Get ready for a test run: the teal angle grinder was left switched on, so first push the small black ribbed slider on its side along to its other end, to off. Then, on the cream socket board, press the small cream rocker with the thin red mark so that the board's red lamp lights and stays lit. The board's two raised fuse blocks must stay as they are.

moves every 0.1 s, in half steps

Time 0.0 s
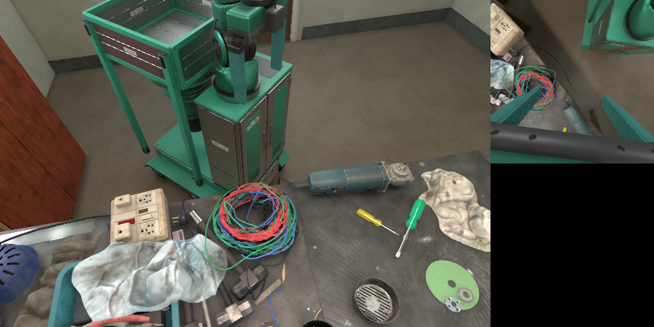C551 R502597385500600500558500582128e477512487

R499498501500500500460
R514504494500494500460
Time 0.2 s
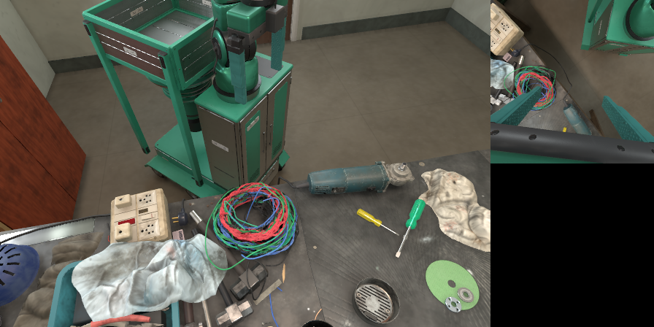C551 R502597385500600500557500582128e477512487

R542516481500486500460
R568528470500482500500
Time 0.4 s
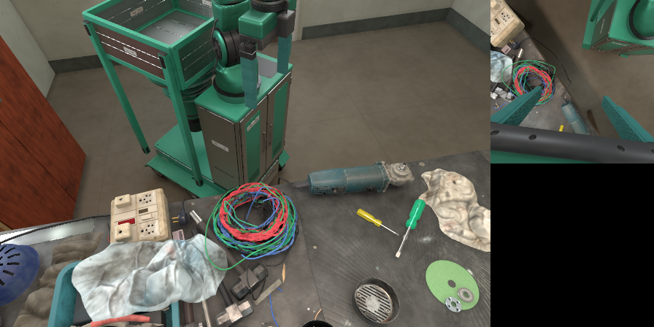C551 R508599382500600500552500585110e479512484

R582534464500480500460
R590536460499478499460
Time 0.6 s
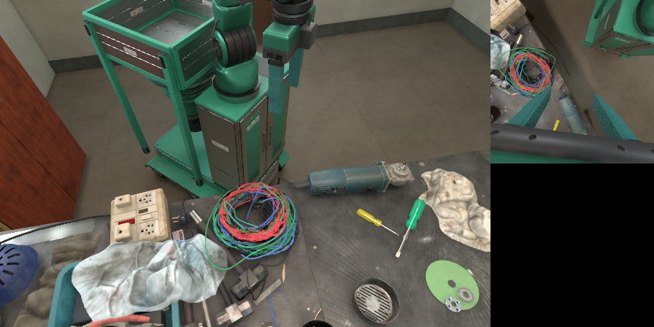C551 R518603378499600501545500589079e483512477

R590538460499480499460
R590540460499480499460
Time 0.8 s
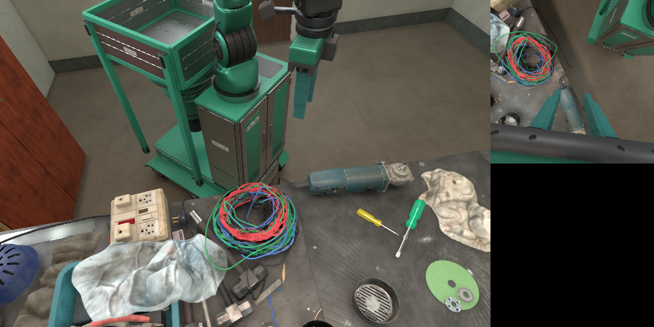C551 R528608374499600500538500592033e487513471

R592542459499480499460
R589544462499480499476
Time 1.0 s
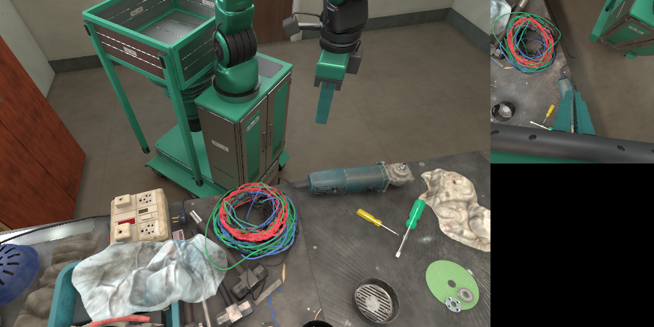C551 R538613370499600500531500595000e492514464

R586546462500480497500
R583546462500480497500
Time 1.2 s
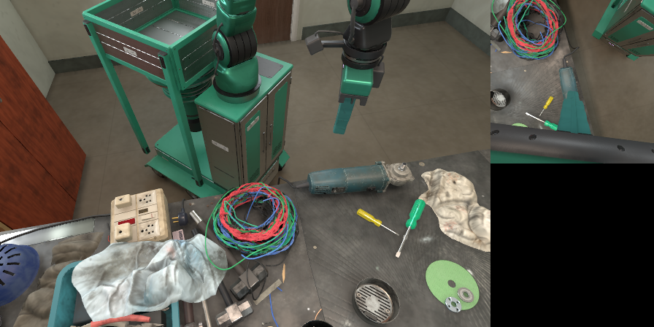C551 R548618366500600501524499597000e498517457

R585550461499480499500
R585554464499480499500
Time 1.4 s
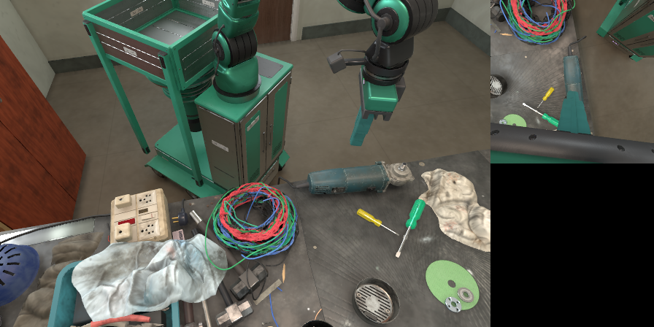C551 R557624362499600501516499599000e504520450

R579556464499480499500
R576560464499480499500
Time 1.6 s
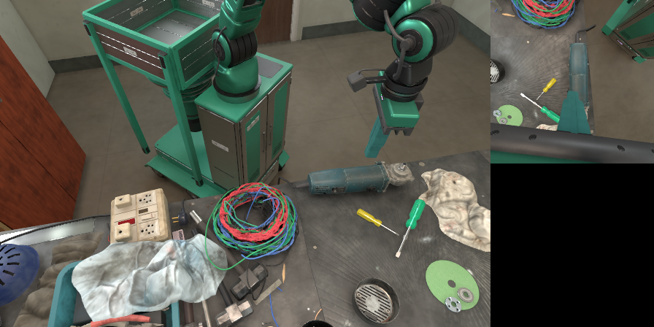C551 R564628359499600501511499599000e510524443

R575566465499480499500
R562562473499480499500
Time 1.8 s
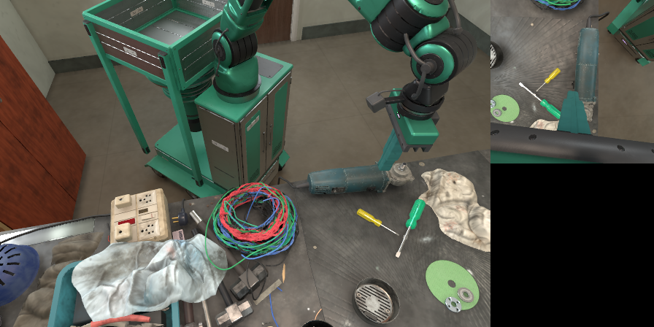C551 R574638354499600501501499600000e517529437

R547554478499480499500
R528536487499484499500
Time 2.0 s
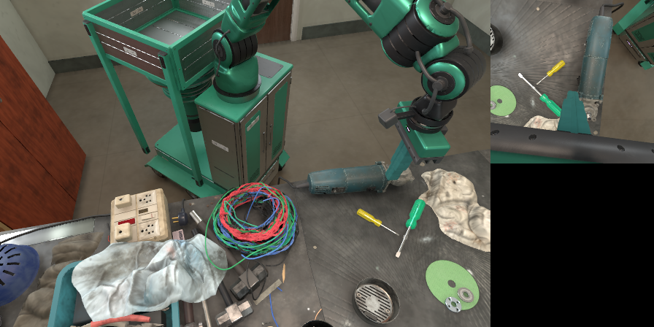C551 R579643352499600501494499600000e522533433

R510514495
hold
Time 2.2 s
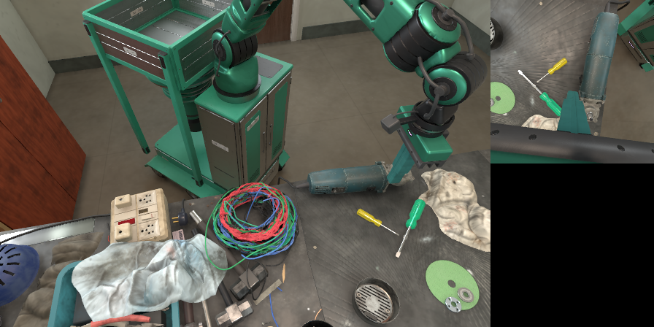C551 R580644352499600500492500600000e523534432

hold
hold
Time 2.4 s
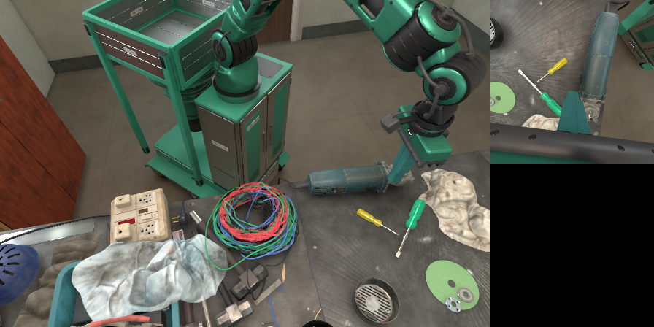C551 R580644352500600500492500600000e523534432

hold
hold
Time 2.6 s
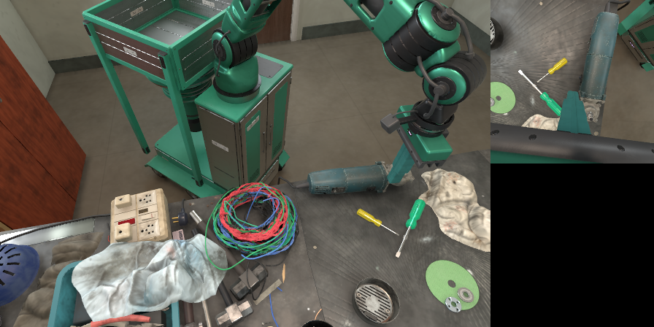C551 R580644352500600500492500600000e523534432

R494496503
hold
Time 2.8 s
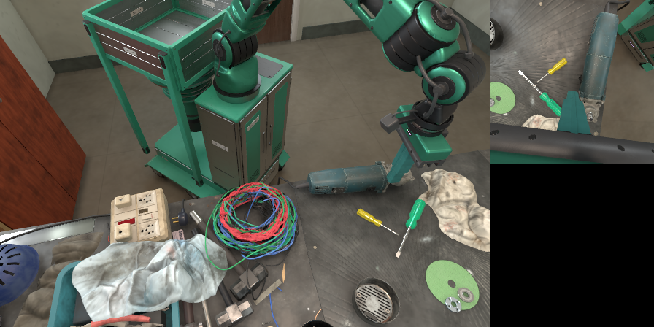C551 R580644352500600500492500600000e523534432

R496496502
hold
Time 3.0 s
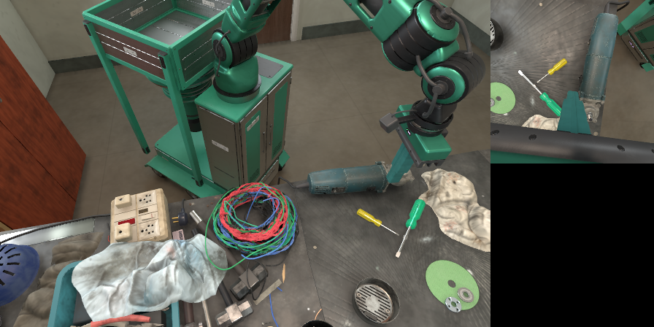C551 R579644352500600500492500600000e523533433

hold
R496518504
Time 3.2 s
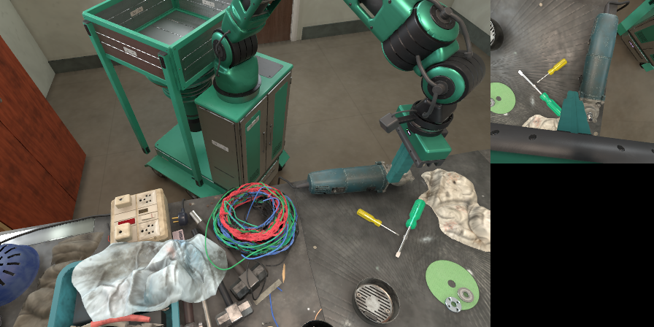C551 R579644352500600500492500600000e523533433

R493540505
R493556505
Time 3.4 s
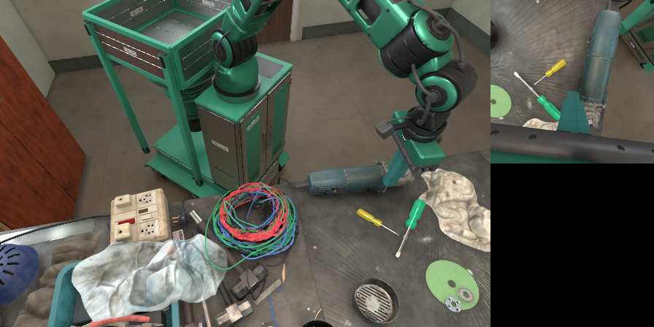C551 R579650353500600500492500600000e523534432

R493556505
R492552506
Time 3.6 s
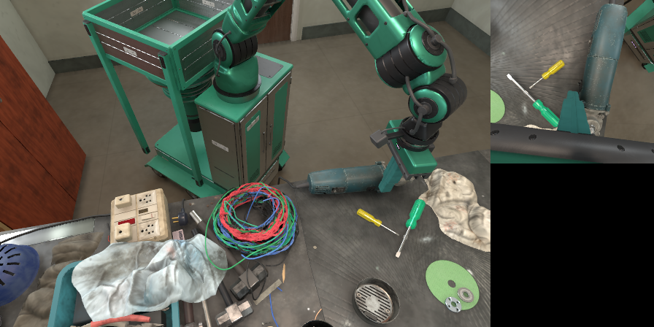C551 R578657353499600500492500600000e525536430

R492536506
R490526505
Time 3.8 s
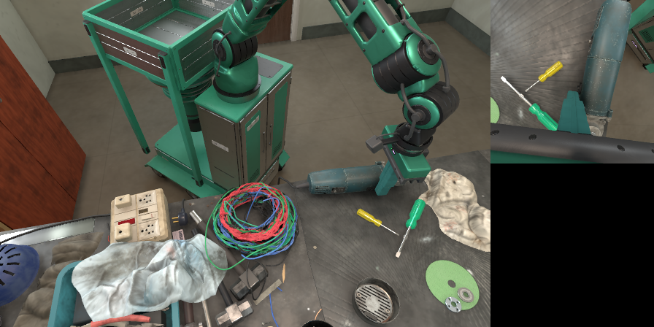C551 R577660354500600500492500600000e526536430

R490516505
R486506503
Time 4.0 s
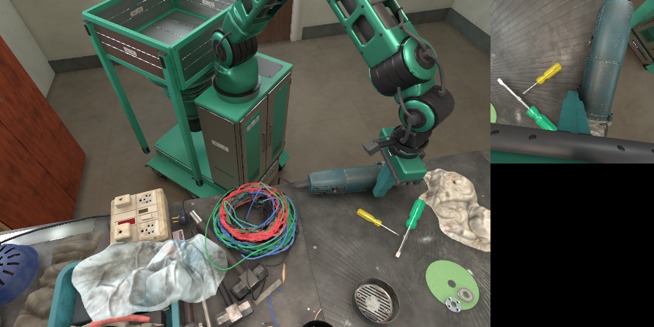C551 R577662354500600500492500600000e526537429

R485500502
R480498501
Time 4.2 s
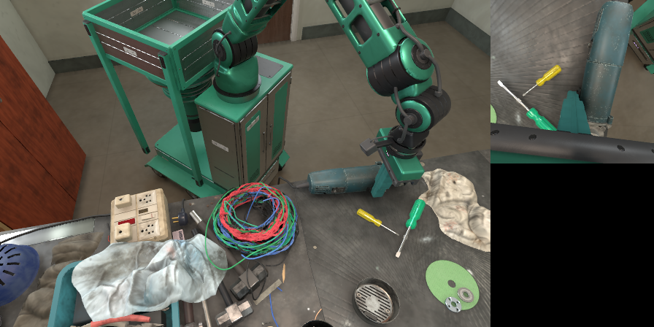C551 R576662354500600500492500600000e525536430

R482498502
R485498502
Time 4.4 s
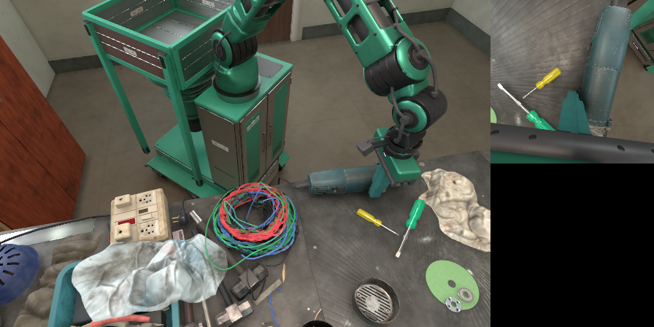C551 R574662354500600500492500600000e525536430

R493498502500500500500
hold
